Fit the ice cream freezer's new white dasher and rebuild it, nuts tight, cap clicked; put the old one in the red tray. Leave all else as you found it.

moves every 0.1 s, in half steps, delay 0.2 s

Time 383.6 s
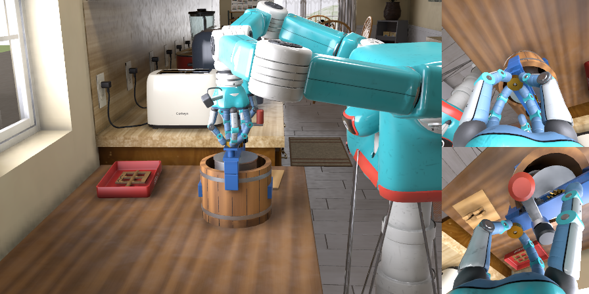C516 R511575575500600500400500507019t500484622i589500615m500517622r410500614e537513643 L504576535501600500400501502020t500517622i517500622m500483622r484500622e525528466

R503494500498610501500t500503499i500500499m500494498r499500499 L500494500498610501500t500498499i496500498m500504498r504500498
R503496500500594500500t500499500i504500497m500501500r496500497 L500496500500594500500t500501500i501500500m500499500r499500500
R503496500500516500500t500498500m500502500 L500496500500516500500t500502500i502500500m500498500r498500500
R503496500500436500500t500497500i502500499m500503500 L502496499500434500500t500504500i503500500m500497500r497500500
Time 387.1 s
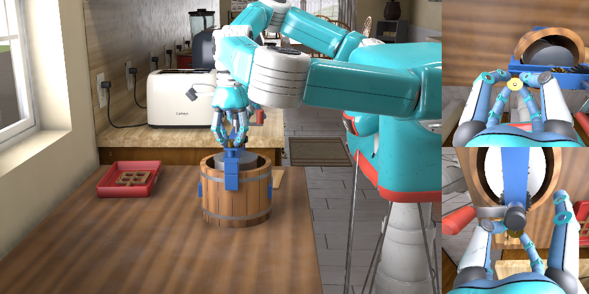C516 R511575575500600501435500576023t500483622i579500620m500519623r415500617e538509642 L504576535500600500432500573023t500518622i519500622m500482623r483500622e524529466

R502498499500394500500e494516502 L500498500501392502500t500499500
R500498500500392500500t500501501i514500491m500499501r492500494 L503498500500392500500t500500501i499500501m500501501r500500501
R502496499500390500500t500502501i517500488m500496501r489500491 L504496499500390500500t500498501i497500501m500503501r503500501
R503498500500394500500t500501500m500498500 L503496500500394500500t500497501i496500500
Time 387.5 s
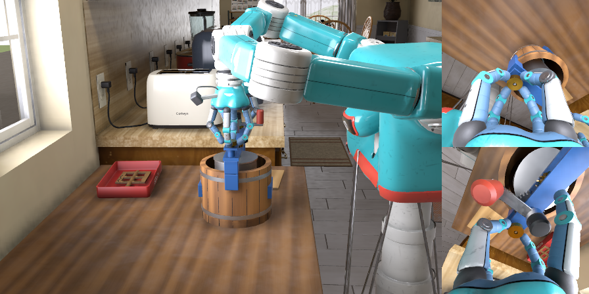C516 R511575575500600500400500505027t500481622i579500620m500521623r415500617e536514643 L504576535500600500400500500026t500520622i521500623m500480623r481500622e525527466

R503498500500430500500t500505498i507500495m500493497r495500496 L501496502500430500500t500497499i494500498m500506498r505500498
R503498500500478500500t500510495i498500502m500487493r499500499 L502498499500478500500t500491495i486500493m500514493r513500493
R502496499500532500500t500514493i495500504m500481490r503500502e503488498 L503498500500532500500t500485492i479500488m500521488r521500488
R502496499501578502500t500516492m500478488r506500505 L503496500500578500500t500485492i479500487m500521487r520500488
